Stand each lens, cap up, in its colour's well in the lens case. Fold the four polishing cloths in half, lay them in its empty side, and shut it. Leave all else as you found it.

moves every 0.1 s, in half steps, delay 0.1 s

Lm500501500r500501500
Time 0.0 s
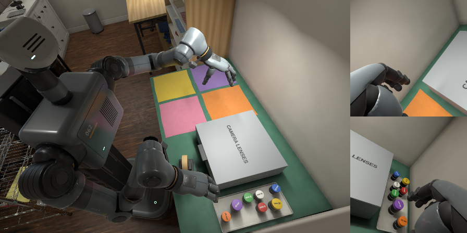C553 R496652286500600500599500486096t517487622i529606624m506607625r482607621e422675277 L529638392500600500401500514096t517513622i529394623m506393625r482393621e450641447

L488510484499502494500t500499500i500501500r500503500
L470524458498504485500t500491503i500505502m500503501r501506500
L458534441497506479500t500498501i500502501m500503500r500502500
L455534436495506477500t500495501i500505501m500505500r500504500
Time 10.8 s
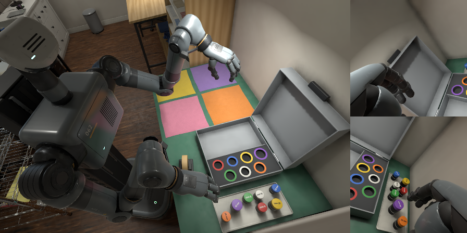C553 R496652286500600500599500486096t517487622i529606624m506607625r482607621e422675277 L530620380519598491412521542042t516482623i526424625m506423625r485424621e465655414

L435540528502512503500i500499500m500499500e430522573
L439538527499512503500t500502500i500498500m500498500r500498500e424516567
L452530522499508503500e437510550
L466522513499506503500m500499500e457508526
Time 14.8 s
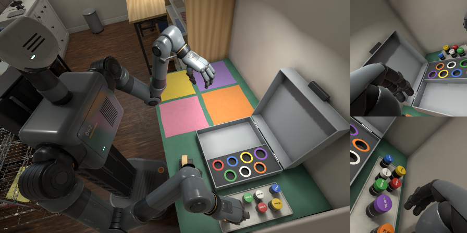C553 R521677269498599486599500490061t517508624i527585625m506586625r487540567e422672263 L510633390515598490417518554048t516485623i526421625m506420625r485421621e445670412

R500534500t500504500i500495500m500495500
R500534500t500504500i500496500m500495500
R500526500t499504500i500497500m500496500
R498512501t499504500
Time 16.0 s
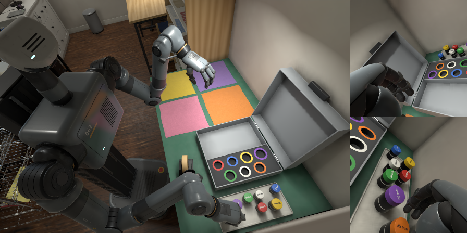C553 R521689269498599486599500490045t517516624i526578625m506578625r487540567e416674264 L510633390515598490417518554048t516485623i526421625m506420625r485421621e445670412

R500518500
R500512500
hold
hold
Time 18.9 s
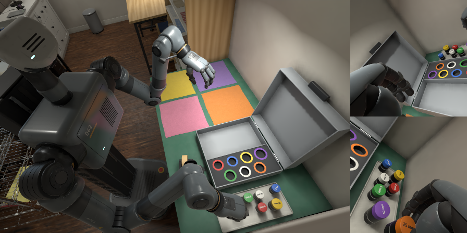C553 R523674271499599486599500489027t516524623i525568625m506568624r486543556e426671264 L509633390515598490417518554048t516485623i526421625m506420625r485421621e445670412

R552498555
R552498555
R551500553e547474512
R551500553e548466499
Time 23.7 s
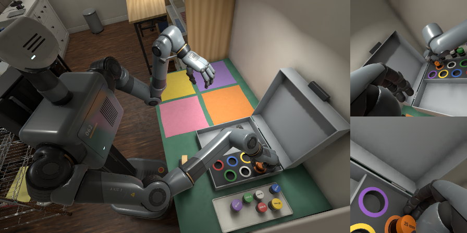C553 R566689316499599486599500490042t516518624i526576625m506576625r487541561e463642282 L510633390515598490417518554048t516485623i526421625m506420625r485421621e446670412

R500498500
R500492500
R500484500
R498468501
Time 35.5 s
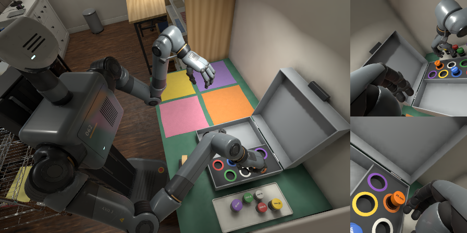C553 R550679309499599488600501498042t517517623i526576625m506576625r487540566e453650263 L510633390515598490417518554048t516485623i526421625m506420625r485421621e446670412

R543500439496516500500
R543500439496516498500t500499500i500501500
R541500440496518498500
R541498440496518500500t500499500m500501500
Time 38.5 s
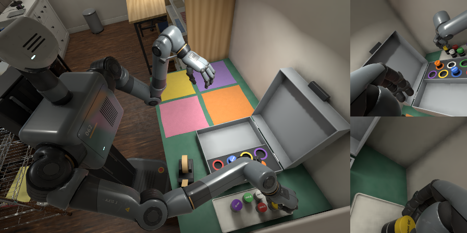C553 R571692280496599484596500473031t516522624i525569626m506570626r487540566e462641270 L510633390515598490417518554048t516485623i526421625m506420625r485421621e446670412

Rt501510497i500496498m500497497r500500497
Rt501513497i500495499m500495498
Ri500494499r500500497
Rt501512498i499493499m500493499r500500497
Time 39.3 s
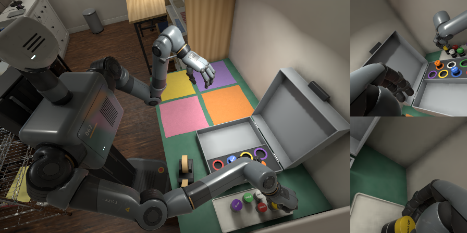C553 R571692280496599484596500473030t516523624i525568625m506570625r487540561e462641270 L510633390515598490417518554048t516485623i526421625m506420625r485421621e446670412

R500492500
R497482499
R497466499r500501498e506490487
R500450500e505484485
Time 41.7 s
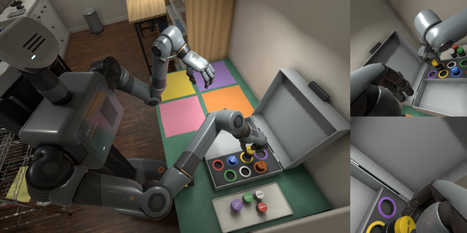C553 R555674328500598482600500500030t516522624i525568625m506569625r487542556e463641277 L509633390515598490417518554048t516485623i526421625m506420625r485421621e446670412

R500532500
R498520501
hold
hold
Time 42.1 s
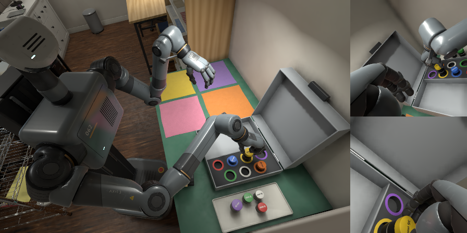C553 R555681329499598483600500500030t516522624i525568625m506569625r487542556e462642278 L510633390515598490417518554048t516485623i526421625m506420625r485421621e445670412

hold
hold
R500502500
R500506500
R500510500
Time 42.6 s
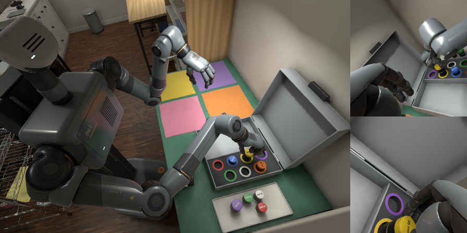C553 R555681329500598483600500499030t516522624i525568625m506569625r487542556e462643278 L510633390515598490417518554048t516485623i526421625m506420625r485421621e445670412

R500512500
R500514500
R500514500
R500514500
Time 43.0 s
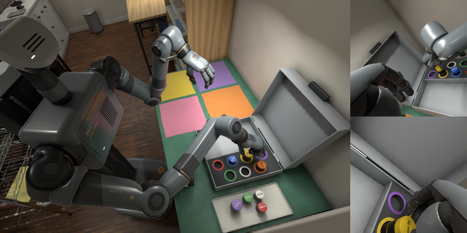C553 R555684329499598483600500499030t516522624i525568625m506569625r487542556e462643278 L510633390515598490417518554048t516485623i526421625m506420625r485421621e445670412

R500514500
R498512501
R498506501
hold
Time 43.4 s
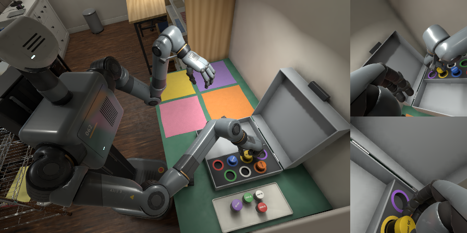C553 R555687329499598483600500499030t516522624i525568625m506569625r487542556e461644279 L510633390515598490417518554048t516485623i526421625m506420625r485421621e445670412

hold
R500500500t501506499i500497499m500497499
Rt500499500i500499500m500499500
Ri500501500m500501500
Rt500499500i500502500m500502500
Rt500499500i500503500m500503500
Rt500498500i500503500m500503500
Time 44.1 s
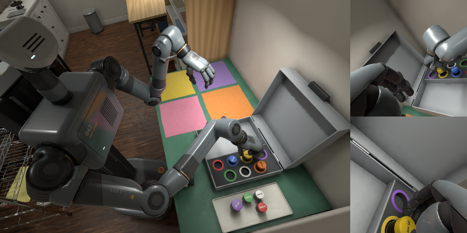C553 R555687329500598483600500499034t516520624i526570625m506571625r487542556e461644279 L510633390515598490417518554048t516485623i526421625m506420625r485421621e445670412

Rt500493500i501509500m500507500r500499504
Rt500494500i501507500r500498506
Rt500497500r500498506
Rr500499506
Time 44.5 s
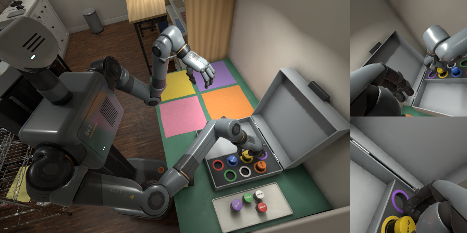C553 R555687329500598483600500499047t516515624i526578625m506578625r487540561e461644279 L510633390515598490417518554048t516485623i526421625m506420625r485421621e445670412

hold
Rr500500503
R500496500
R500490500r500500501
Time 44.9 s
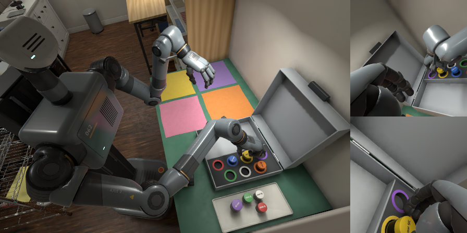C553 R555687329499598483600500499047t516515624i526578625m506578625r487540566e461644279 L510633390515598490417518554048t516485623i526421625m506420625r485421621e445670412

R500480500
R499470498
R499466498
R500466500
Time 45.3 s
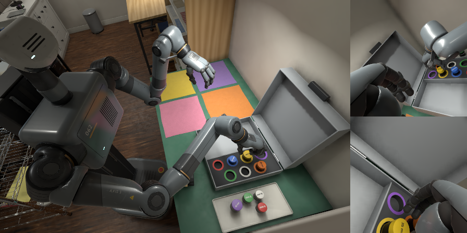C553 R555682329500598483600500500047t516515624i526578625m506578625r487540566e462643278 L510633390515598490417518554048t516485623i526421625m506420625r485421621e445670412

R500476500
R500490500
hold
hold
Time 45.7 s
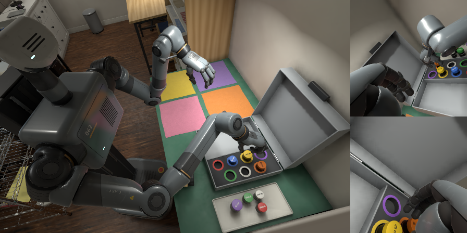C553 R555678329500598483600500499047t516515624i526578625m506578625r487540566e463642278 L510633390515598490417518554048t516485623i526421625m506420625r485421621e445670412

hold
R501498497
R503498486502498499500
R508496467e490514487
R514496442504498500500e480528491
R518500414504500500500e471538487
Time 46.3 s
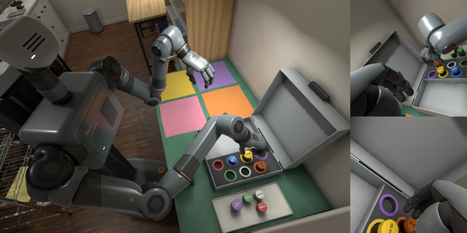C553 R556678327500599483600500500047t516515624i526578625m506578625r487540566e462643277 L510633390515598490417518554048t516485623i526421625m506420625r485421621e445670412

R517506385e468540482
R510514366500504500500e463542481
R501522359497506499500e461540482
R492526367496508500500e463536485
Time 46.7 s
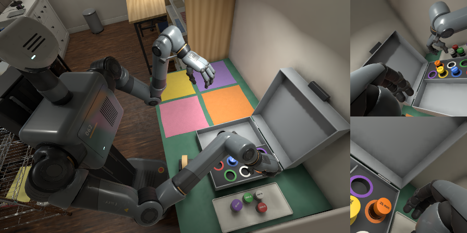C553 R560679302500599486600500499047t516515624i526578625m506578625r487540566e455652273 L510633390515598490417518554048t516485623i526421625m506420625r485421621e446670412

R488522395496506500500e472526489
R490516433496504500500e481516492
R494506471e492506498
hold
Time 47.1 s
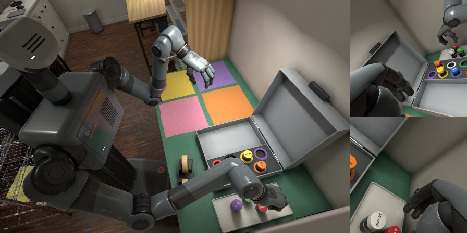C553 R558684279499599484600500496047t516515624i526578625m506578625r487540566e449658270 L510633390515598490418518554048t516485623i526421625m506420625r485421621e446670412

hold
hold
R500524500t500502500i500498500m500498500
R499546498t501504499m500498499
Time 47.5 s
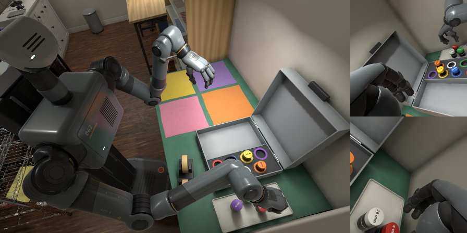C553 R557684277499599483600500495047t516515624i526578625m506578625r487540566e448658270 L510633390515598490417518554048t516485623i526421625m506420625r485421621e445670412

R497546499t501508499i500496499m500495499r500501498
R498534501t500501500i500499500m500499500r500500501
R500524500r500500501
R500516500i500501500
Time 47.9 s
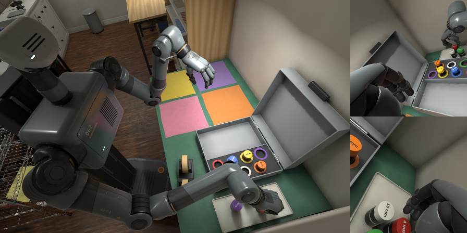C553 R557693277499599483600500495038t517521623i526575625m506575624r487540565e446660271 L510633390515598490417518554048t516485623i526421625m506420625r485421621e445670412

R500508500
hold
hold
Rt500503500i500497500m500497500
Rt500509500i499492500m500491500
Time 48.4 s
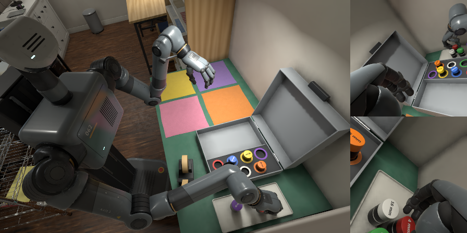C553 R557695277499599483600500495042t517518624i526576625m506576625r487540567e446660271 L510633390515598490417518554048t516485623i526421625m506420625r485421621e445670412

Rt500512500i499488500m500487500
Rt500503500i500497500m500498500
Rt500504499i500499500m500498499r500500499
Rt501509497i500499499m500497497r500500497
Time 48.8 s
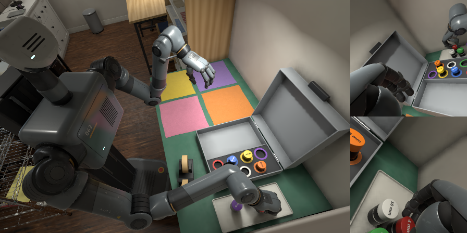C553 R557695277499599483600500495028t517524624i525568625m506568626r487540567e446660271 L510633390515598490417518554048t516485623i526421625m506420625r485421621e445670412

Rt501511497i500496498m500494497
Ri500496499r500500497
Rt501510498i500494499m500493498r500500497
Rr500500497
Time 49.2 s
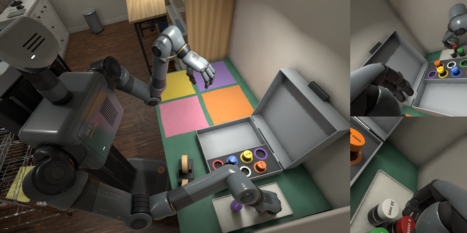C553 R557695277499599483600500495026t517526623i525568624m506569624r487540564e446660271 L510633390515598490417518554048t516485623i526421625m506420625r485421621e445670412

Rr500500497
R500498500r500500497
R500492500
R500482500t501511498r500501497
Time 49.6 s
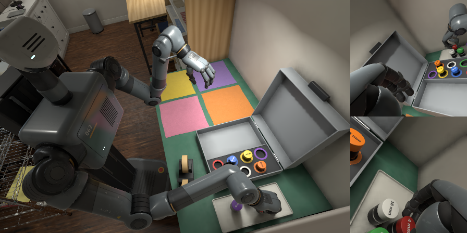C553 R557695277499599483600500495026t517526623i525568624m506568624r487540560e446660271 L510633390515598490417518554048t516485623i526421625m506420625r485421621e445670412

R498466501
R498452501
R500440500r500501499
R500436500
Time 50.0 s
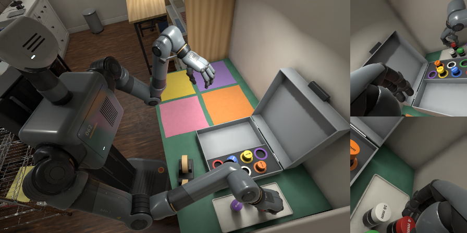C553 R557688277499598483600500495026t517526623i525568624m506568624r487541557e447659271 L510633390515598490417518554048t516485623i526421625m506420625r485421621e445670412

R494444506
R489456516
R474476534500498500500
R459492553500496500500e482518497
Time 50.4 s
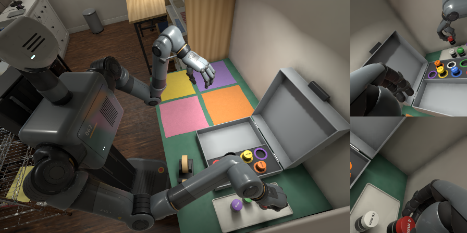C553 R556676279499599483600500495026t517526623i525568624m506568624r487542557e449657271 L510633390515598490417518554048t516485623i526421625m506420625r485421621e445670412

R450500560498496501500e478518487
R450500560498496501500e477518497
R451502562501494502500
R451500562501494502500
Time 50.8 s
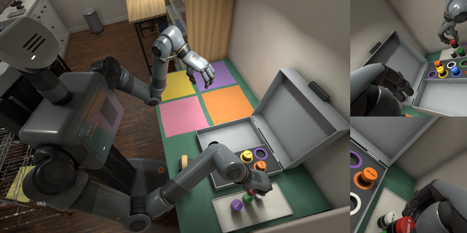C553 R546675291500598482600499498026t517526623i525568624m506568624r487542557e444661270 L510633390515598490417518554048t516485623i526421625m506420625r485421621e446670412

R451500562501494502500e484510496
R452500559501494502500e488506488
R452502557e488510503
R452500559500496500500e487512513
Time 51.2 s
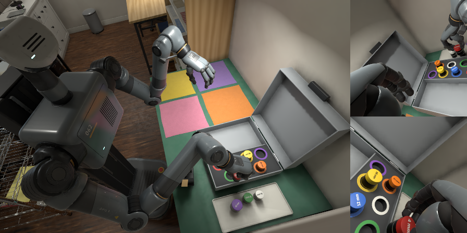C553 R535675305501598483600500503026t517526623i525568624m506568624r487542557e440664270 L510633390515598490417518554048t516485623i526421625m506420625r485421621e445670412

R451498562500494500500e494504501
R453502561501494502500e498502497
R466512544e495504503
R481522526
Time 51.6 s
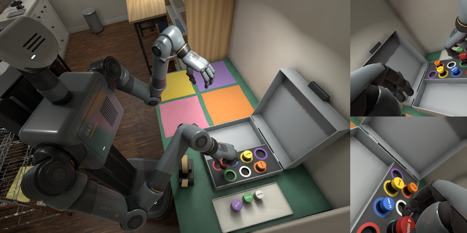C553 R525676318502598483600500506026t517526623i525568624m506568624r487542557e438666271 L509633390515598490417518554048t516485623i526421625m506420625r485421621e446670412

R491530512
R497534502
R499528498
R500518500
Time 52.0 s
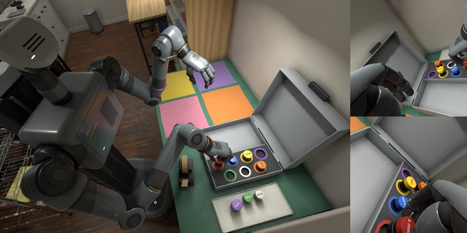C553 R522682322501599483600500507026t517526623i525568624m506568624r487542557e435668272 L510633390515598490417518554048t516485623i526421625m506420625r485421621e446670412

R500508500
hold
hold
R498506501
